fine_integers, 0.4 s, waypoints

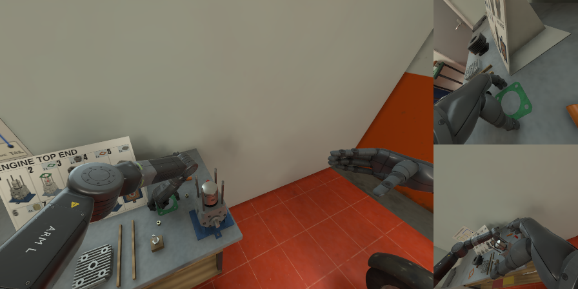R 280 -357 372, 0 99 -17, 100 -1 -7, 96, tips 15 -12 123, 21 106 124, 4 106 125, -13 107 122, -28 104 102. L 515 138 13, 0 1 -100, 29 -96 -1, 85, tips 15 4 124, 24 -96 125, 6 -97 125, -10 -40 66, -21 -39 60. Base. Camera 75 -17 639, 79 -12 -61, -15 -99 0
27981,-35674,37188,-13711,-12788,-10796,9600,1498,-1206,12306,2111,10566,12423,396,10633,12532,-1253,10669,12162,-2815,10437,10222,51530,13782,1349,-30955,-4521,16,8550,1496,378,12441,2355,-9649,12518,632,-9694,12494,-979,-3989,6645,-2093,-3867,5962,0,0,0

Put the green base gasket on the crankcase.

28042,-35663,37184,-13710,-12775,-10790,9600,1492,-1200,12307,2113,10562,12425,393,10631,12533,-1256,10666,12164,-2816,10434,10224,51547,13739,915,-31081,-4508,-11,5790,1486,-1024,12417,2350,-7918,12521,629,-8394,12494,-1066,-3998,6601,-2055,-3871,5964,7,-12,-1
